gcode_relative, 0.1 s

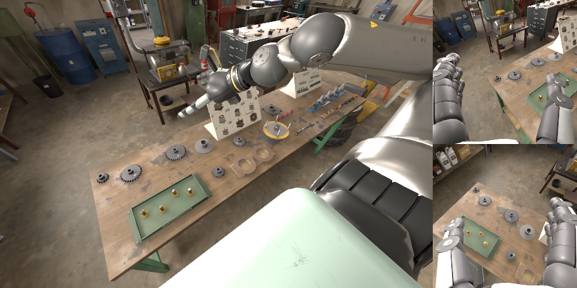R 501 -215 542, 74 39 -55, 55 -82 16, 126, tips 0 -75 145, 23 74 147, 0 74 147, -23 74 147. L 445 359 453, 84 -48 -24, -53 -83 -19, 126, tips 0 76 145, 23 -74 147, 0 -74 147, -23 -74 147. Base. Camera 120 -42 799, 55 -36 -75, -55 -84 0

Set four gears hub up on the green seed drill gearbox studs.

T1 G91 G1 X-0.3 Y-0.3 Z0.1
T2 G91 G1 X-0.3 Y-0.3 Z0.2
M100 (base) 4.3 -7.2 -3.1
